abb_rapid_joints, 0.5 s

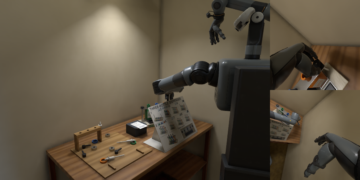R joints 143 30 -81 62 -69 104 -149, 387 117 691, -7 -39 -92, 89 39 -23, 96, tips 17 -13 122, 29 106 123, 6 107 125, -18 107 121. L joints 29 62 -38 85 38 -55 52, 654 439 166, -1 1 -100, -94 -35 0, 32, tips 17 -22 123, 26 -71 125, 6 -71 124, -13 -42 61. Torso joints 791. Base. Camera -967 267 653, 93 29 -23, 29 -96 -1
T_ROB_R: MoveAbsJ [143.0,30.4,-80.7,62.4,-68.9,104.4,-148.8], vmax, fine, tool0;
T_ROB_R: g_MoveTo 96.0;
T_ROB_R: Set_thumb [16.8,-12.8,121.9];
T_ROB_R: Set_index [29.1,106.0,123.5];
T_ROB_R: Set_middle [5.6,107.0,124.6];
T_ROB_R: Set_ring [-18.0,106.8,121.1];
T_ROB_L: MoveAbsJ [28.5,61.7,-37.9,84.8,38.3,-54.8,52.0], vmax, fine, tool0;
T_ROB_L: g_MoveTo 32.0;
T_ROB_L: Set_thumb [16.6,-22.2,123.4];
T_ROB_L: Set_index [25.7,-70.7,124.6];
T_ROB_L: Set_middle [5.6,-70.7,124.2];
T_ROB_L: Set_ring [-13.4,-42.0,61.3];
Set_torso [791.0];
Set_base [0.0,0.0,0.0];

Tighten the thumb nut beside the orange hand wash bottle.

T_ROB_R: MoveAbsJ [143.0,30.4,-80.7,62.5,-68.9,104.4,-148.8], vmax, fine, tool0;
T_ROB_R: Set_thumb [16.8,-12.7,121.9];
T_ROB_R: Set_index [29.1,105.9,123.5];
T_ROB_L: MoveAbsJ [39.0,43.4,-37.2,69.0,19.8,-90.9,97.8], vmax, fine, tool0;
T_ROB_L: g_MoveTo 31.8;
T_ROB_L: Set_thumb [16.7,-21.5,123.4];
T_ROB_L: Set_index [25.5,-70.9,124.6];
T_ROB_L: Set_middle [5.6,-70.4,124.2];
T_ROB_L: Set_ring [-13.3,-40.5,66.9];
